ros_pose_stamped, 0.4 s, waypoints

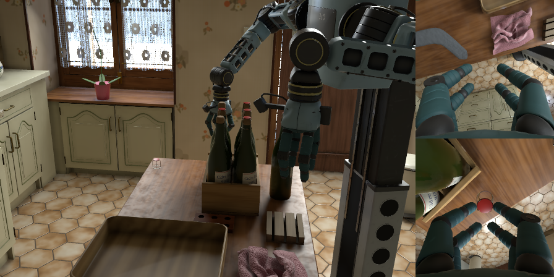R 312 -415 166, 1 0 -100, 62 -79 1, 25, tips 19 -20 131, 19 21 131, -19 12 129, -19 -13 129. L 308 439 393, 0 0 -100, -52 -85 0, 38, tips 19 27 131, 19 -27 131, -19 -27 131, -19 26 131. Base. Camera 585 1169 724, -13 -93 -34, -99 14 1
right_pose: {position: {x: 0.3116, y: -0.4151, z: 0.1660}, orientation: {x: 0.945, y: 0.327, z: 0.004, w: 0.004}}
right_gripper: {position: 0.0251}
right_thumb: {thumb_x: 0.0187, thumb_y: -0.0204, thumb_z: 0.1312}
right_index: {index_x: 0.0186, index_y: 0.0209, index_z: 0.1311}
right_middle: {middle_x: -0.0186, middle_y: 0.0122, middle_z: 0.1294}
right_ring: {ring_x: -0.0186, ring_y: -0.0131, ring_z: 0.1291}
left_pose: {position: {x: 0.3078, y: 0.4389, z: 0.3930}, orientation: {x: 0.962, y: -0.272, z: 0.000, w: 0.001}}
left_gripper: {position: 0.0377}
left_thumb: {thumb_x: 0.0187, thumb_y: 0.0267, thumb_z: 0.1314}
left_index: {index_x: 0.0186, index_y: -0.0273, index_z: 0.1308}
left_middle: {middle_x: -0.0186, middle_y: -0.0266, middle_z: 0.1308}
left_ring: {ring_x: -0.0186, ring_y: 0.0263, ring_z: 0.1307}
base: {forward: 0.0000, left: 0.0000, turn_left: 0.000}

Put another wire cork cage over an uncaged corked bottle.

right_pose: {position: {x: 0.3109, y: -0.3879, z: 0.3360}, orientation: {x: 0.927, y: 0.375, z: 0.003, w: -0.001}}
right_gripper: {position: 0.0104}
right_thumb: {thumb_x: 0.0187, thumb_y: -0.0160, thumb_z: 0.1301}
right_index: {index_x: 0.0186, index_y: 0.0140, index_z: 0.1294}
right_middle: {middle_x: -0.0186, middle_y: 0.0119, middle_z: 0.1293}
right_ring: {ring_x: -0.0186, ring_y: -0.0135, ring_z: 0.1292}
left_pose: {position: {x: 0.3080, y: 0.4392, z: 0.3930}, orientation: {x: 0.962, y: -0.273, z: 0.000, w: 0.001}}
left_gripper: {position: 0.0382}
left_thumb: {thumb_x: 0.0187, thumb_y: 0.0266, thumb_z: 0.1314}
left_index: {index_x: 0.0186, index_y: -0.0280, index_z: 0.1307}
left_middle: {middle_x: -0.0186, middle_y: -0.0265, middle_z: 0.1308}
left_ring: {ring_x: -0.0186, ring_y: 0.0260, ring_z: 0.1307}
base: {forward: -0.0001, left: 0.0000, turn_left: 0.000}
